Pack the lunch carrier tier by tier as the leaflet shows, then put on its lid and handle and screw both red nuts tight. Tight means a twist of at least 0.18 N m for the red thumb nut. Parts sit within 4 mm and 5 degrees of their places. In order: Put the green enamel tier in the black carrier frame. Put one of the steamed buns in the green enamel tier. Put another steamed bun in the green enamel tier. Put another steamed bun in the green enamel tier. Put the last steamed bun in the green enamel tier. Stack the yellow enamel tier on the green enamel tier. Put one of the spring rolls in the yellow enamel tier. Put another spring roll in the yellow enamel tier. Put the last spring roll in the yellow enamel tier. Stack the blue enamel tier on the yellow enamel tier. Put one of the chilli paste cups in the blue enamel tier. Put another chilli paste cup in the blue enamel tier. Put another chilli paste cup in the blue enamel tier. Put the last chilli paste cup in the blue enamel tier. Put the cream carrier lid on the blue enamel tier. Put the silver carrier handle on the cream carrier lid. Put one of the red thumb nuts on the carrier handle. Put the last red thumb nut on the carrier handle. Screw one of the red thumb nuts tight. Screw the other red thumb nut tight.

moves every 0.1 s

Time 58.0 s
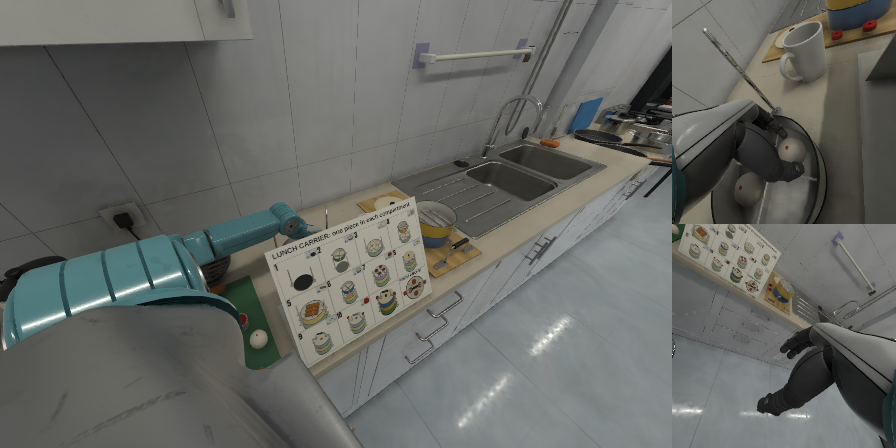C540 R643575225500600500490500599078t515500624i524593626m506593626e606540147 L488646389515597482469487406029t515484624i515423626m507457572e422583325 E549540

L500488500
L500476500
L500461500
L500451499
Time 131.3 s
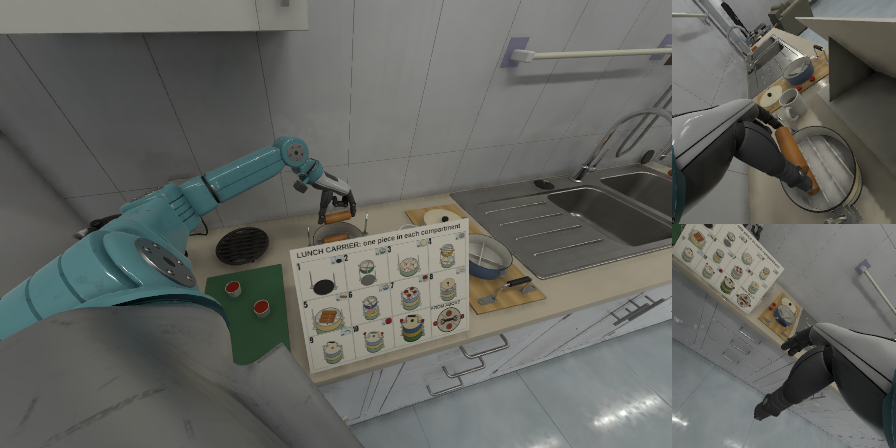C541 R644575238500600500485500599092t515493624i524600626m507600626e612541157 L505608383503599490405500467056t516503626i515406626m506456566e426568336 E546541

L502539500501501500500
L500539499
L500539500
L500538500
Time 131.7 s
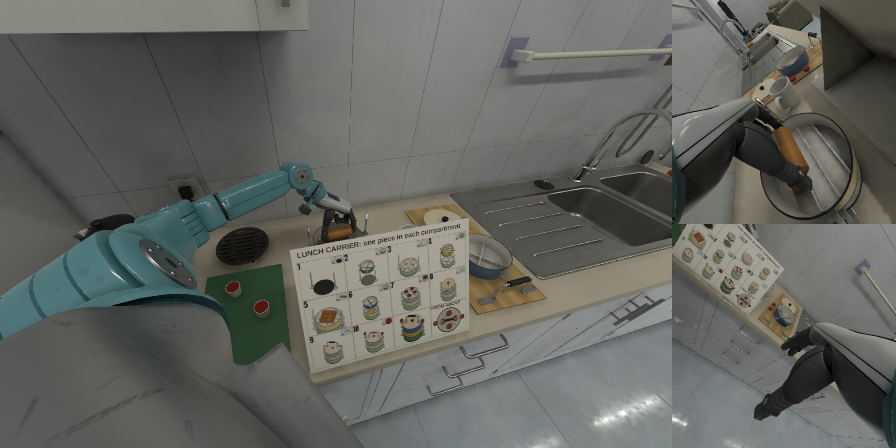C541 R645575238500600500485500599092t515493624i524600626m507600626e612541157 L505624383503600491405500468056t516503626i515406626m506456566e428575334 E546541

L500532500
L500524500
L500513500
Lt499499500
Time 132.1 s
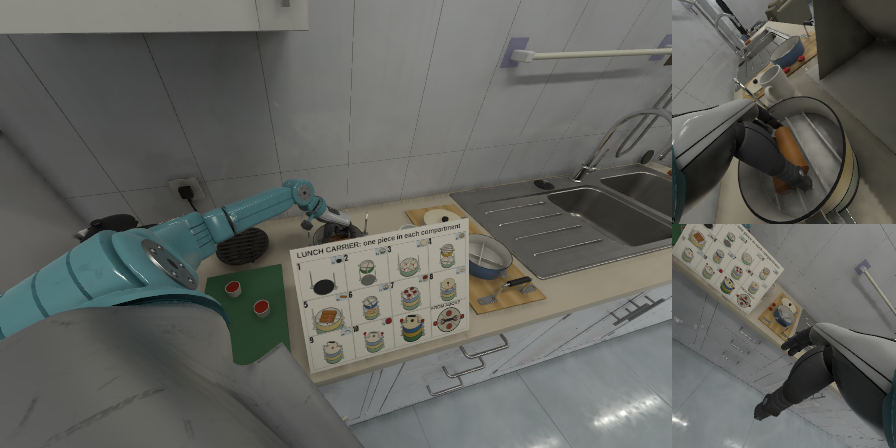C541 R645575238500600500485500599092t515493624i524600626m507600626e612541157 L506634383503600491405500468056t516503626i515406626m506456566e430579332 E546541

hold
hold
L500500500t500499500
L501502500500499500500
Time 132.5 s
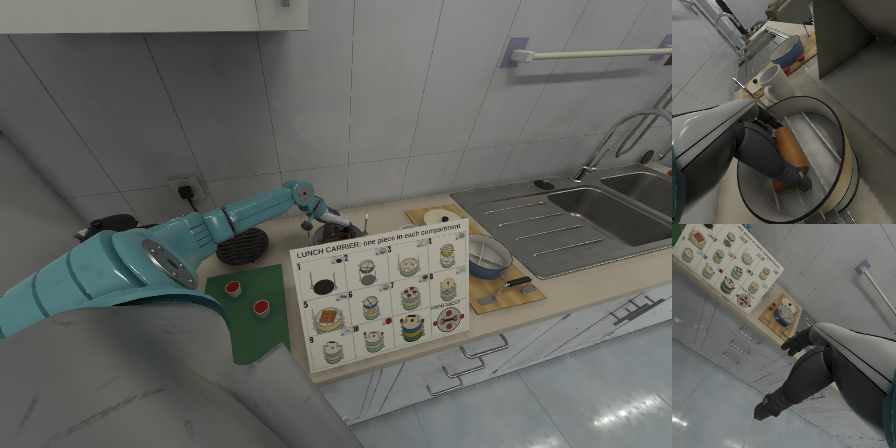C541 R645575238500600500485500599092t515493624i524600626m507600626e612541157 L505634383503600491405500468056t515503626i515406626m506456566e430579332 E546541

L501503499
L501503499i500501500
Lt500501500i500499500
Li500498500
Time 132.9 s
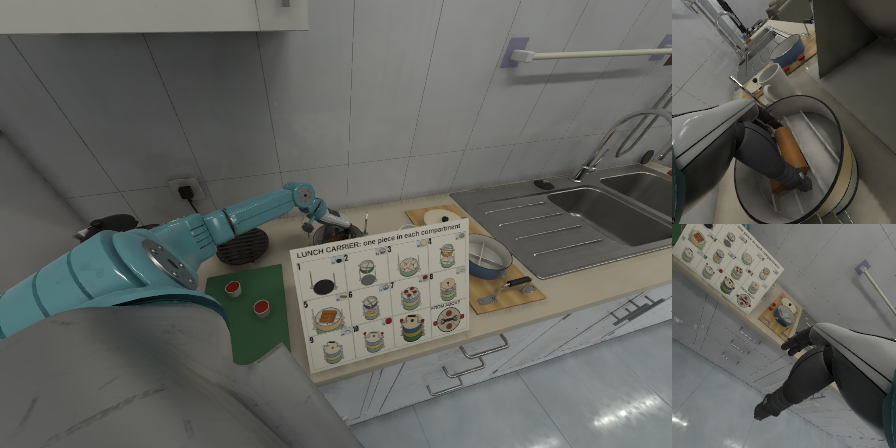C541 R645575238500600500485500599092t515493624i524600626m507600626e612541157 L506635383503600491405500467057t515503625i515406626m506456566e430580332 E546541

Lt500502500i500498500
hold
L500498500
L500488500
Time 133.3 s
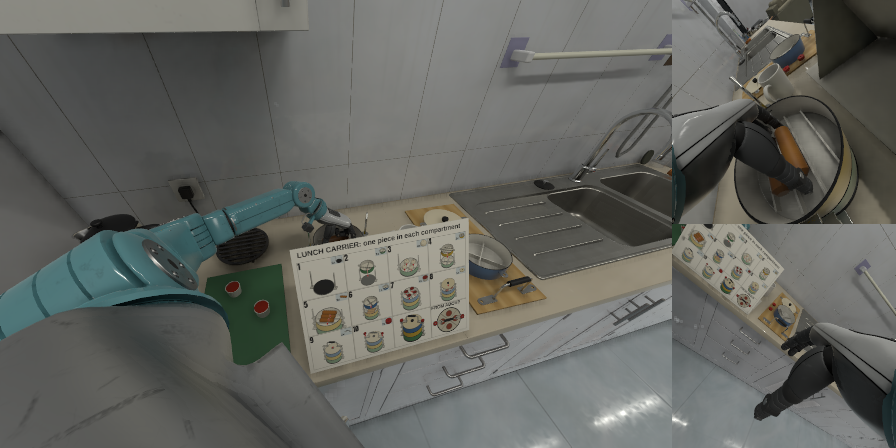C541 R645575238500600500485500599092t515493624i524600626m507600626e612541157 L506635383503600491405500467060t515505625i515404626m506456566e430580332 E546541

L500476500
L500462500i500499500
L500452500t500501500i500496500m500500504
L500447501t500502499i500496499m500500506
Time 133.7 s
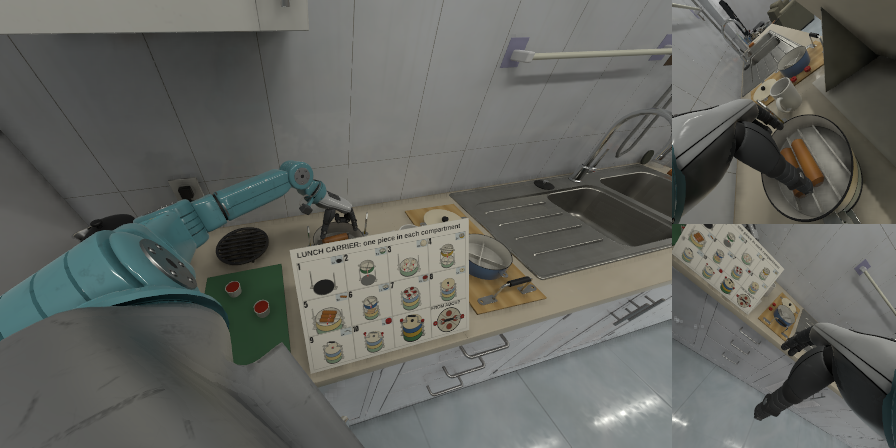C541 R645575238500600500485500599092t515493624i524600626m507600626e613541157 L506618383503600491405500467062t515506625i515400626m506457568e427574334 E546541

L498447499t500504499i500496499m500500506
L489455494498500499500t500505498i500494498m500500504
L479467488t500505499
L475485485497499499500e469465492
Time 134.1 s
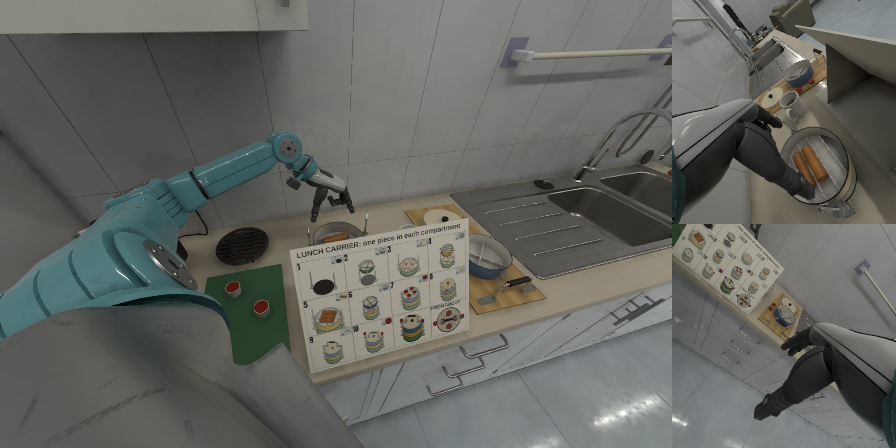C541 R645575238500600500485500599092t515493624i524600626m507600626e612541157 L500601380504599490406500467069t515511623i515397625m506457573e421564335 E546541

L476499484m500500501e473474489
L478507485497500499500e479495485
L475509483497501499500e483519478
L465511479496500499500e482534468
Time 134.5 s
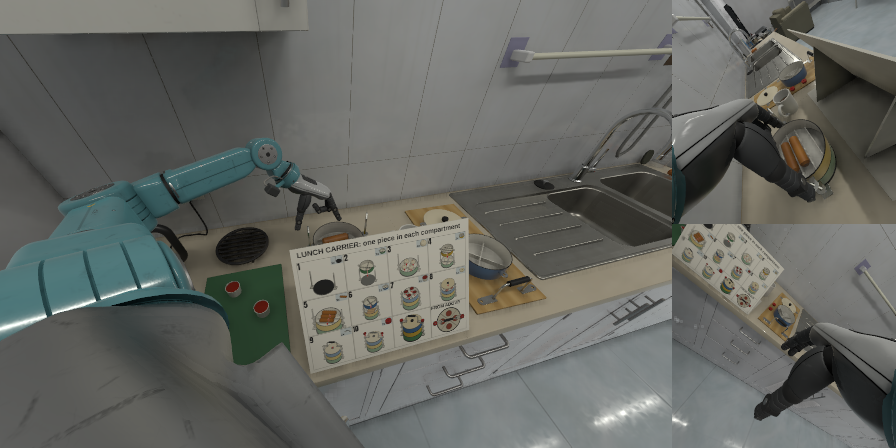C541 R645575238500600500485500599092t515493624i524600626m507600626e612542157 L490604373506599486406501467070t515512623i515397625m506457574e411561329 E546541

L457513474496499499500
L455516471496499499500
L458517468496499500500
L463519464495499500500
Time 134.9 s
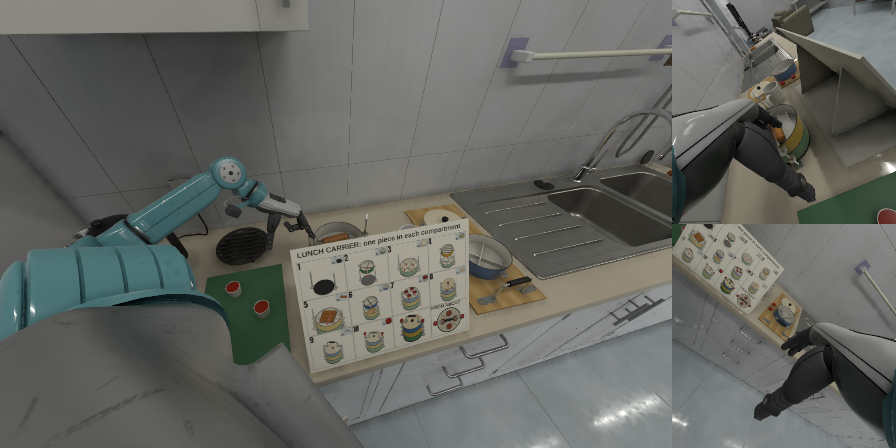C541 R645575238500600500485500599092t515493624i524600626m507600626e612541157 L472610360508598481406501465070t515512623i515397625m506457574e403575310 E546541

L469521459495499499500
L476522456495500499500
L482523454495500499500
L488524453495500499500
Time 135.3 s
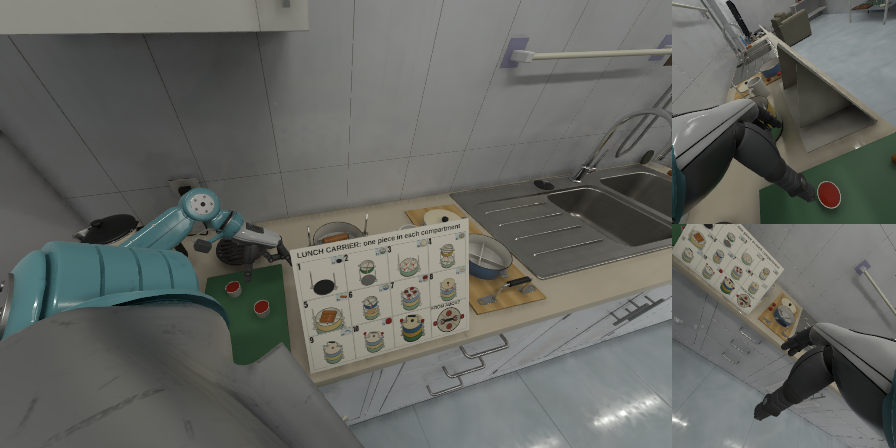C541 R645575238500600500485500599092t515493624i524600626m507600626e612541157 L462619342510596475407500464070t515512623i515397625m506457574e399582290 E546541

L491525451496499498500
L492524451496499498500
L493524451495499499500
L493524452495500499500
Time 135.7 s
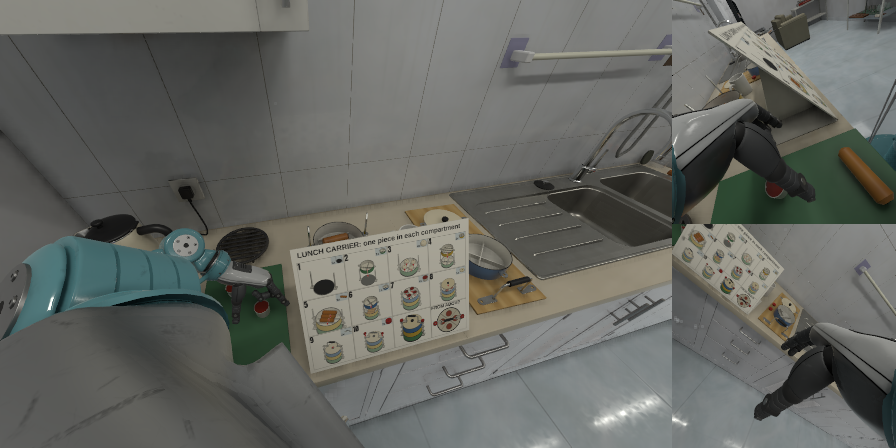C541 R645575238500600500485500599092t515493624i524600626m507600626e612541157 L459629321512595470407500463070t515512623i515397625m506457574e399584268 E546541

L492524453496500499500
L493523454496500498500e511497454
L494520458496499498500
L495516468
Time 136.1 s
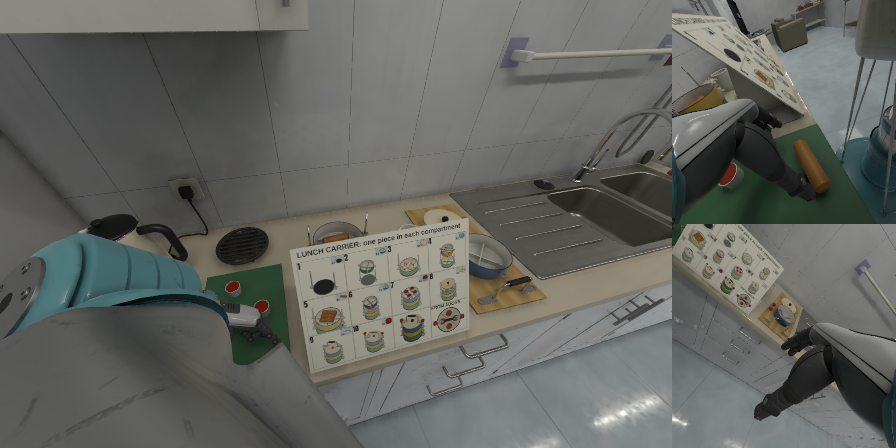C541 R644575238500600500485500599092t515493624i524600626m507600626e612541157 L456638303515593465408500462070t515512623i515397625m506457574e403582249 E546541

L496510479498500500500
L498505490
L500502497
hold
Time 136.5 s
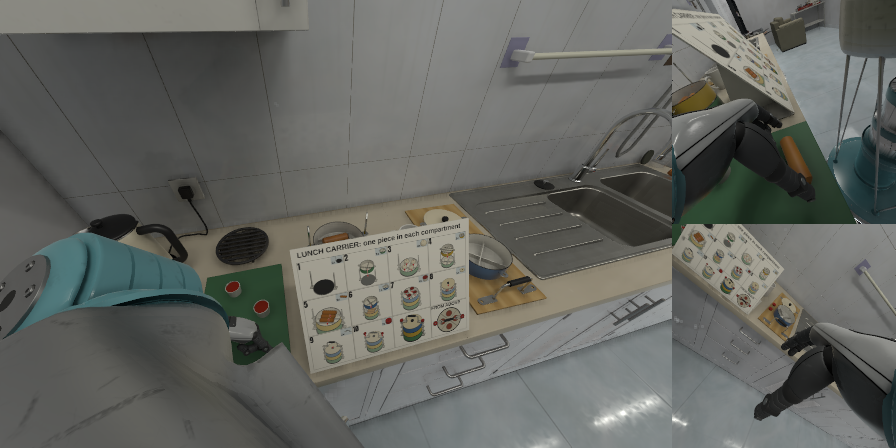C541 R645575238500600500485500599092t515493624i524600626m507600626e612541157 L455640299515592464407500462070t515512623i515397625m506457574e404580244 E546541

hold
hold
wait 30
L500509500
L500518500
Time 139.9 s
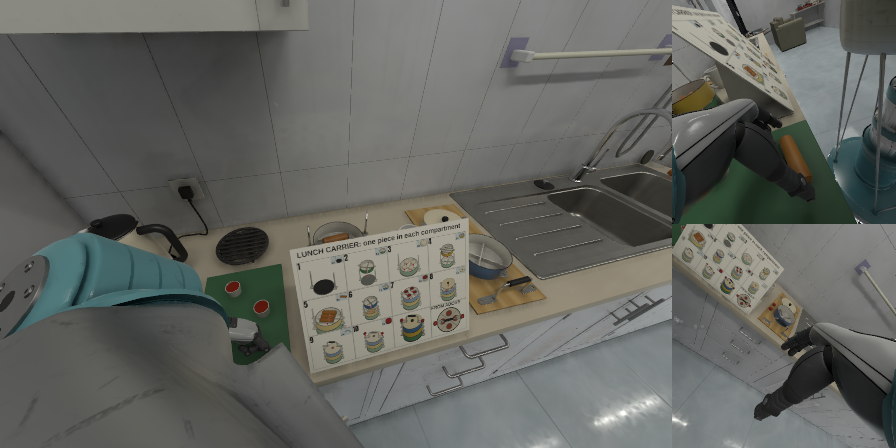C541 R645575238500600500485500599092t515493624i524600626m507600626e612541157 L456642299515592464407500462070t515512623i515397625m506457574e404581245 E546541

L500521500
L499518500
L500511500
hold
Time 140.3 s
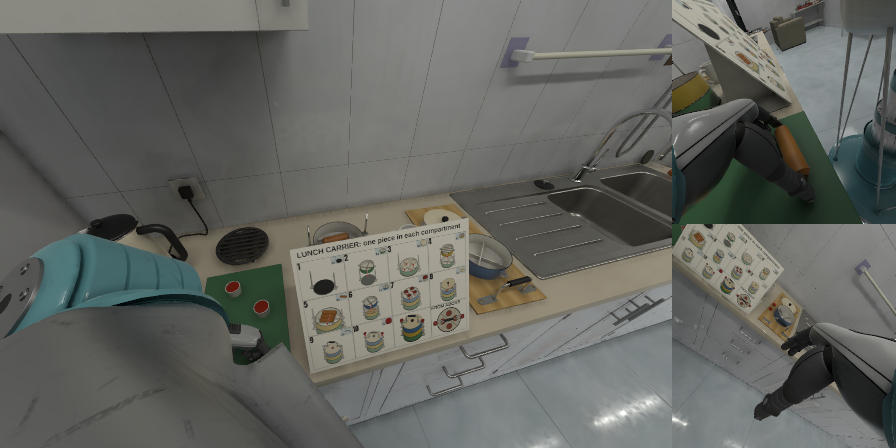C541 R645575238500600500485500599092t515493624i524600626m507600626e612541157 L456649299515592464407500462070t515512623i515397625m506457574e406584246 E546541

hold
Lt500492502i500504501
Lt500490502i500506501
hold
Lt500499500i500497499
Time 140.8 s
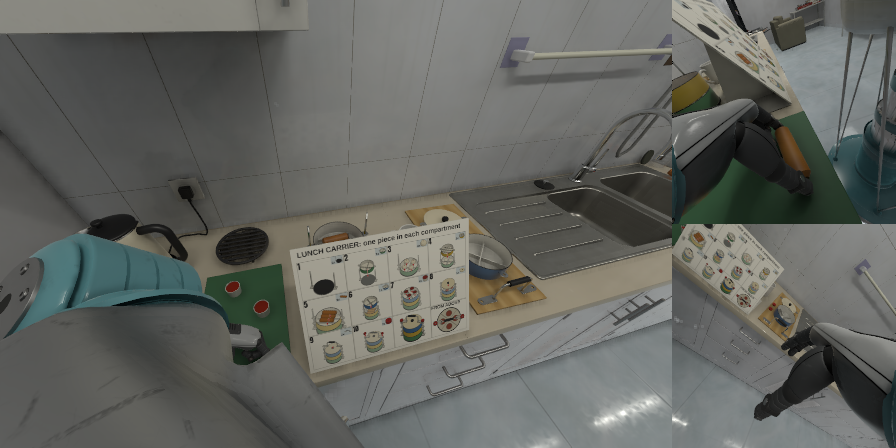C541 R645575238500600500485500599092t515493624i524600626m507600626e612541157 L456648299515592464407500462061t515506624i515403626m506457574e406584245 E546541

Lt500495501i500501500m500500498
Lm500500497
Lt500494501m500500497
Lm500500497
Lm500500497
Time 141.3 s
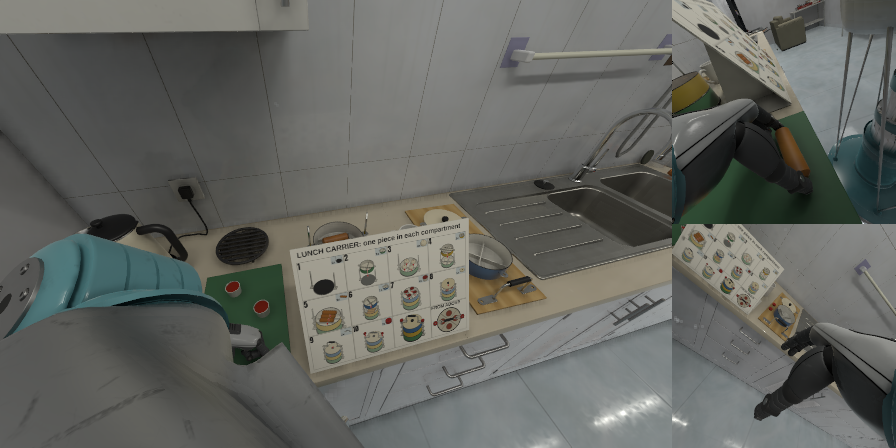C541 R645575238500600500485500599092t515493624i524600626m507600626e612541157 L455648299515592464407500462059t515505624i515405627m506457570e406584245 E546541

Lm500500497
Lm500500497
hold
L500495502
L501485506
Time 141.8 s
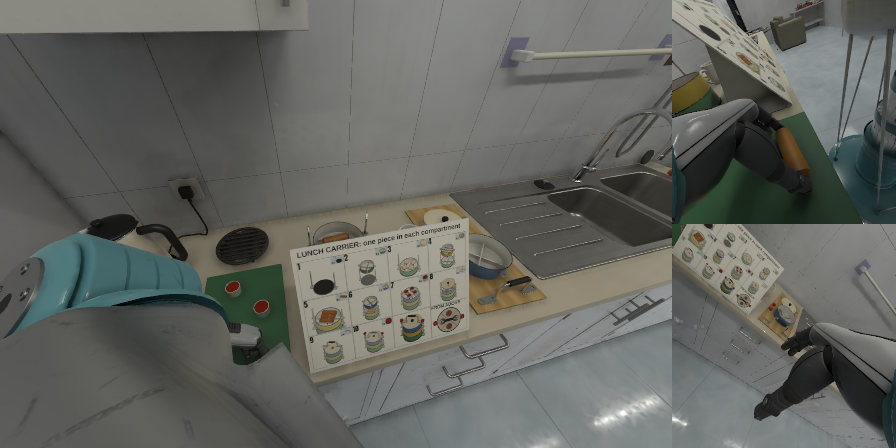C541 R645575238500600500485500599092t515493624i524600626m507600626e612541157 L455647299515592464407500462058t515504624i515406627m506457567e406583246 E546541

L502475515
L504469529
L506469540500501500500
L507471545
